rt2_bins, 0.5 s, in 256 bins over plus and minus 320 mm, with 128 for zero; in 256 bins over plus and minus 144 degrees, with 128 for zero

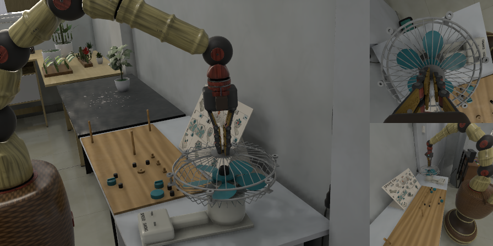R 649 -256 981, 0 0 -100, -96 29 0, 7. Base. Camera 207 -1337 1476, 28 90 -33, 94 -32 -8

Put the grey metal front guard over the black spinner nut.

0 128 129 128 128 128 128 254 128 128 128
